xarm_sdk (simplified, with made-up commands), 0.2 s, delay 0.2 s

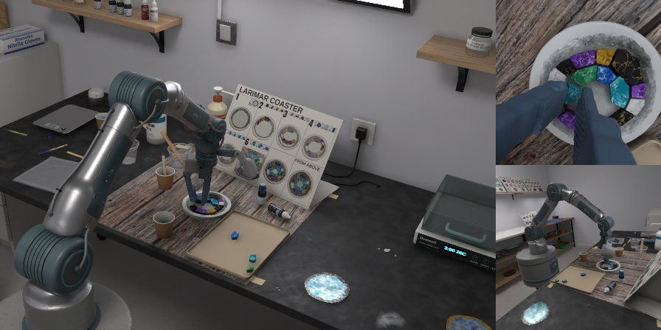R 625 -147 29, -2 7 -100, 24 -97 -8, 14. Base. Camera -878 -606 1034, 85 18 -49, 24 -97 5
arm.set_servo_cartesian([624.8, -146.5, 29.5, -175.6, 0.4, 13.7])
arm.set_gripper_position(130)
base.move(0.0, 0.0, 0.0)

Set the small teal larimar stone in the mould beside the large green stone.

arm.set_servo_cartesian([623.6, -146.6, 29.0, -184.5, 0.4, 12.7])
arm.set_gripper_position(97)
base.move(0.0, 0.1, 0.0)
